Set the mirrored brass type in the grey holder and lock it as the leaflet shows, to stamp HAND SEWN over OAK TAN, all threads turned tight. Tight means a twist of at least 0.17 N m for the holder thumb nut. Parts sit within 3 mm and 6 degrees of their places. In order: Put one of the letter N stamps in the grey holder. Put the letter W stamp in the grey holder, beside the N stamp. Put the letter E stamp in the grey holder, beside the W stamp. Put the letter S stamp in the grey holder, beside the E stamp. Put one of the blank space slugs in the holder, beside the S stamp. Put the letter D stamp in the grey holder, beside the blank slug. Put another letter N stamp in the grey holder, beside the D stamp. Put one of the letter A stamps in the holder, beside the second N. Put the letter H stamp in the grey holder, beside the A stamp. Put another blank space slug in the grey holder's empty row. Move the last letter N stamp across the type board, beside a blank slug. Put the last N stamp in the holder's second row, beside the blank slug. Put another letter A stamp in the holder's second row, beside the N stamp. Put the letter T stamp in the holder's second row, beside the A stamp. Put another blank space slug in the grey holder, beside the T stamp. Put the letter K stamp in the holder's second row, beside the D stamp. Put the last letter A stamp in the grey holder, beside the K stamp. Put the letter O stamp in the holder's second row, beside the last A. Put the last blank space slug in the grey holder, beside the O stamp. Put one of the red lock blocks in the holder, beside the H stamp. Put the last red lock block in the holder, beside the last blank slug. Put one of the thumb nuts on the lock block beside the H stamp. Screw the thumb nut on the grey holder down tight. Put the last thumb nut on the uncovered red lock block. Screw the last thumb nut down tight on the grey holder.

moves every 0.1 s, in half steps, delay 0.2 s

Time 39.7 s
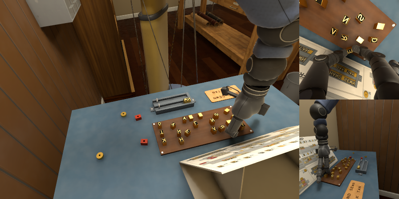C543 R564622333500600500577500564064t500484676i515517678m485625657e497450356

Rt500485499i500505500
Rt500485499
Rt500498500i500501500
Rt500506501
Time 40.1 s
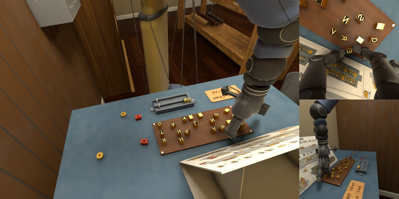C543 R564622333500600500577500564077t500473676i515520678m485625657e497450356

Rt500509501
hold
hold
hold
